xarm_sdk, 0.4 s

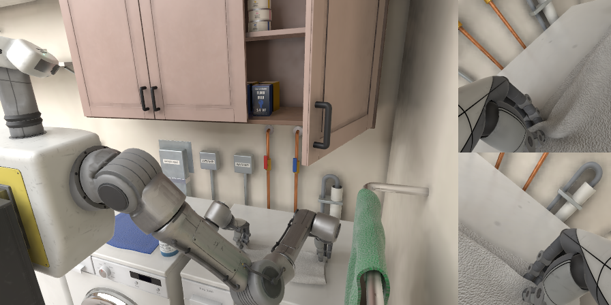R 618 -580 23, 3 0 -100, 100 3 3, 6, tips 16 38 135, 25 60 137, 6 60 136, -11 56 131. L 587 -274 21, 4 -1 -100, -97 22 -4, 3, tips 18 -44 132, 25 -63 135, 7 -64 135, -12 -60 132. Camera -328 -644 754, 87 38 -32, 39 -92 -5
right.set_servo_cartesian([618.2, -580.1, 22.7, 178.2, 0.3, 91.9])
right.set_gripper_position(49)
right.move_thumb(16.4, 37.8, 134.7)
right.move_index(25.3, 59.8, 136.8)
right.move_middle(6.1, 60.3, 136.1)
right.move_ring(-10.9, 56.0, 131.5)
left.set_servo_cartesian([586.7, -273.8, 21.2, -177.8, -0.1, -103.0])
left.set_gripper_position(24)
left.move_thumb(17.8, -44.5, 131.6)
left.move_index(24.9, -62.9, 134.5)
left.move_middle(6.9, -64.4, 135.2)
left.move_ring(-11.8, -60.4, 131.8)

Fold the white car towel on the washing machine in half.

right.set_servo_cartesian([616.3, -579.2, 19.7, 178.3, 0.1, 91.8])
right.set_gripper_position(0)
right.move_thumb(17.3, 40.8, 134.4)
right.move_index(25.1, 53.1, 135.6)
right.move_middle(6.1, 51.4, 135.8)
right.move_ring(-10.9, 51.0, 131.5)
left.set_servo_cartesian([586.7, -274.1, 20.2, -177.9, 0.0, -103.1])
left.set_gripper_position(0)
left.move_thumb(18.8, -58.4, 125.6)
left.move_index(22.8, -50.9, 130.5)
left.move_middle(6.4, -57.3, 132.2)
left.move_ring(-11.8, -58.3, 131.7)
